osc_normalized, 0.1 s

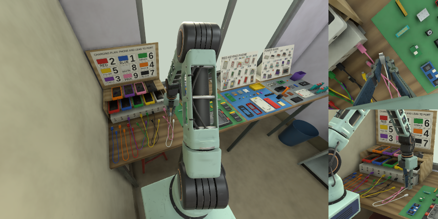R 518 -118 47, 7 -4 -100, -39 -92 1, 15. Base. Camera -6 110 708, 64 -22 -74, -32 -95 0

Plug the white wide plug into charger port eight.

[0.008, 0.017, 0.027, -0.001, -0.003, 0.029, 0.90, 0.000, 0.000, 0.000]
